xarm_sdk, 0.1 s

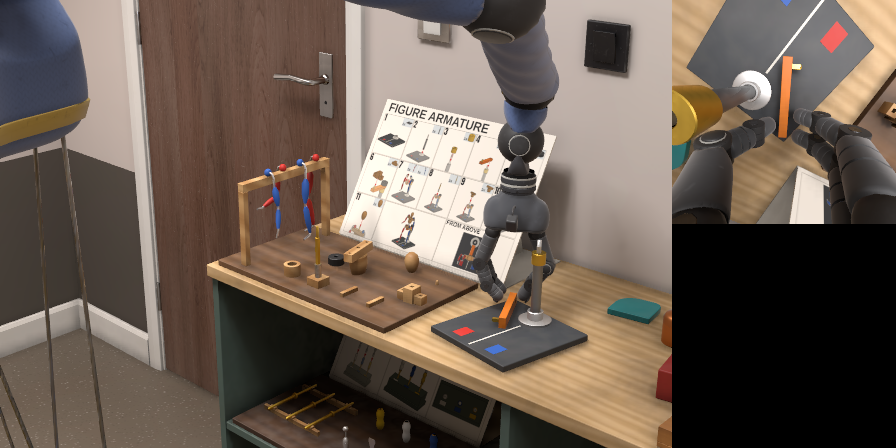R 790 -492 51, -6 -2 -100, -31 95 0, 21, tips 0 -23 176, 15 21 178, -15 21 178. Base. Camera -769 -1289 825, 75 56 -35, 60 -80 -1
arm.set_servo_cartesian([789.8, -492.4, 50.5, 179.8, -3.3, -161.7])
arm.set_gripper_position(120)
arm.move_thumb(0.0, -22.6, 176.5)
arm.move_index(15.2, 21.4, 178.2)
arm.move_middle(-15.2, 21.3, 178.0)
base.move(0.0, 0.0, 0.0)

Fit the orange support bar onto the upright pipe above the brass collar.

arm.set_servo_cartesian([790.2, -492.1, 39.6, 179.7, -3.1, -161.9])
arm.set_gripper_position(123)
arm.move_thumb(0.0, -22.9, 176.4)
arm.move_index(15.2, 22.0, 178.2)
arm.move_middle(-15.2, 21.8, 178.0)
